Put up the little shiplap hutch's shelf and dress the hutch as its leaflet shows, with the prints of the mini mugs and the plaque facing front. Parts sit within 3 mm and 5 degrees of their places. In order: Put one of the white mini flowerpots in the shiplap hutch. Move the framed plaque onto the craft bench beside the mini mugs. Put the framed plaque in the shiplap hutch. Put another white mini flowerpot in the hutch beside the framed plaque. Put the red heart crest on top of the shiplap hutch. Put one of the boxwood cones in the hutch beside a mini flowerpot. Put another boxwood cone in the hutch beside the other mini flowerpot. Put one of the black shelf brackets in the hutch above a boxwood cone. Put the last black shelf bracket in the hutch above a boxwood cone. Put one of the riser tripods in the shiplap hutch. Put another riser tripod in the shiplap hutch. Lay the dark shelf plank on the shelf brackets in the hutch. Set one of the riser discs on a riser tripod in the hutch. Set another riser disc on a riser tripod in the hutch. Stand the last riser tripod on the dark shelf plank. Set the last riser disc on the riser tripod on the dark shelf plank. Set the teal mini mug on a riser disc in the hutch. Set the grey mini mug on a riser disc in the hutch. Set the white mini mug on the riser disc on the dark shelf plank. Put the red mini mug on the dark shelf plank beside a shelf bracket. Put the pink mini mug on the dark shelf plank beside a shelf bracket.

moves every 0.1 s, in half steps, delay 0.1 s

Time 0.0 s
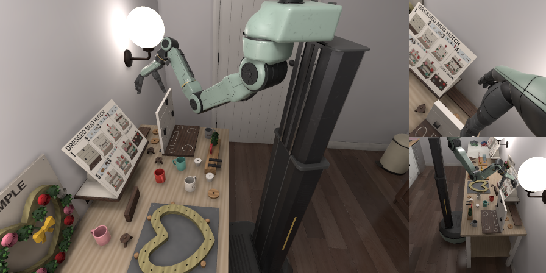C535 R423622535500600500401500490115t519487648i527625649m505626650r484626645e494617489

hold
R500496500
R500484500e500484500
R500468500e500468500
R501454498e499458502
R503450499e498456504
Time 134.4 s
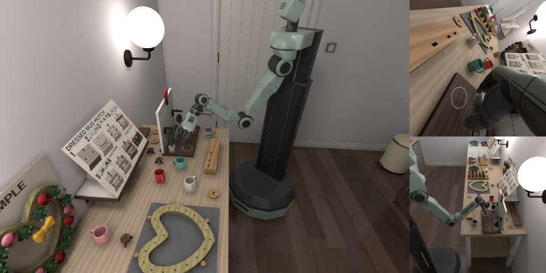C535 R465702526462591514468501405045t520510649i519595650m508552590r487548579e563692568

R462500404500522509500t500501500i500497500
R451502405501522507500t500506500i501491499m500500497r500500498
R439508411499522506500t500501500i500499500m500500499r500500501
R431516420498520504500t500505500i500501500r500500501
R427520443499516502500t500503500m500500502r500500501
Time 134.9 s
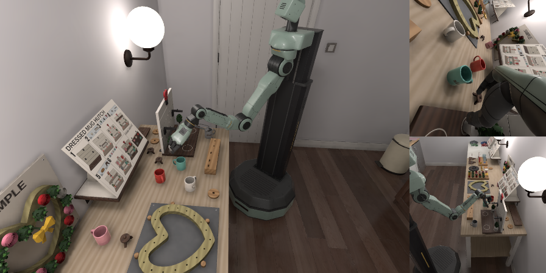C535 R451704501462590523448500415035t519517649i519590650m508552589r487548580e555684552

R424522464498514499500i500502500
R425522481496512498500
R427518502495508496500
R440514517495506496500
R457510518
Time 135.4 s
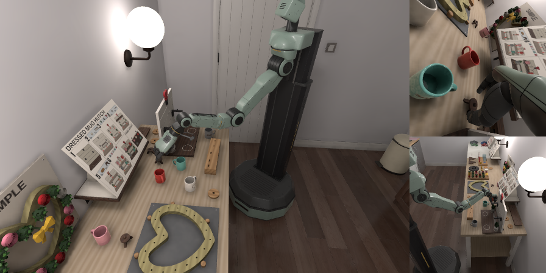C535 R433709497468591526440501420034t519519649i519592650m508552590r487548580e543672547

R476506513
hold
R498498504500500500500
hold
hold
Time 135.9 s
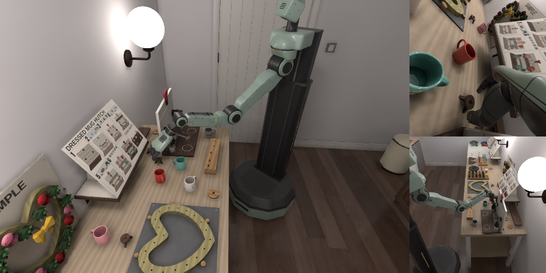C535 R429710499468591525439501421034t519519649i519592650m508552590r487548580e539668547

hold
R497510501
R497520503
R499522502497502501500
R500520500t500502500i500498500
R500516500500500500500t500505500i500495500
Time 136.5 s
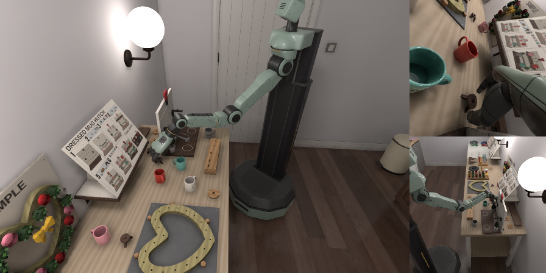C535 R428713499468592525438500421034t519519649i519592650m508552590r487548580e539669548

R500512500
Rt500504500i500495500
R500502500t500504500i500495500
Rt500504500i500495500
Rt500504500i500495500
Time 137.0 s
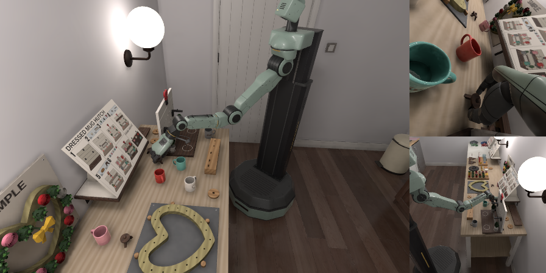C535 R428716499468592525438500421025t519525649i520586650m508552590r487548580e539669548

Rt500504500i501495500
Rt500500499i500499500
Rt500505499i500495499m500500499r500500499
Rt501510498i501491498m500499496r500500496
Rt501513498i502487497
